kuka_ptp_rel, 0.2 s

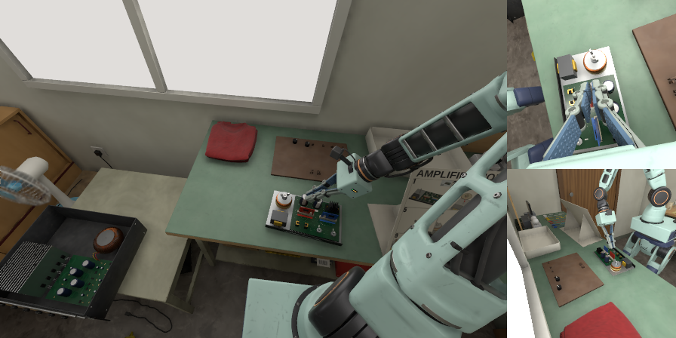R joints 46 26 24 131 33 39 45, 373 -1 115, 7 52 -85, 99 -13 0, 5. Torso joints 365. Base. Camera -5 143 696, 62 7 -78, 11 -99 0

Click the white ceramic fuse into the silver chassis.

PTP_REL {A1 4.33, A2 -1.63, A3 2.92, A4 6.67, A5 2.24, A6 -4.21, A7 -3.71}
GRIP(0.0)
SET_torso({t1 1.1})
